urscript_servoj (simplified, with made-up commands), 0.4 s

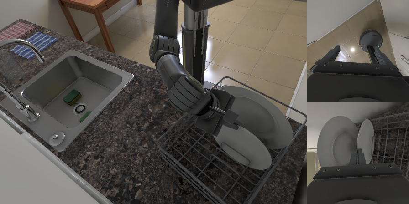R joints 57 34 49 67 -100 -24, 701 -311 208, 19 62 -76, 50 -73 -47, 4. L joints -5 145 140 -52 46 -144, 311 319 288, 0 0 -100, 0 -100 0, 110. Torso joints 813. Camera 935 -571 719, -62 12 -77, 35 93 -13
right: servoj([1.0029, 0.5985, 0.8491, 1.1641, -1.7422, -0.4268])
right: rq_move(246)
left: servoj([-0.0938, 2.5347, 2.4522, -0.9020, 0.8093, -2.5110])
left: rq_move(0)
set_torso([0.813])

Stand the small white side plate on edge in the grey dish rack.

right: servoj([1.0022, 0.5982, 0.8504, 1.1649, -1.7416, -0.4261])
right: rq_move(172)
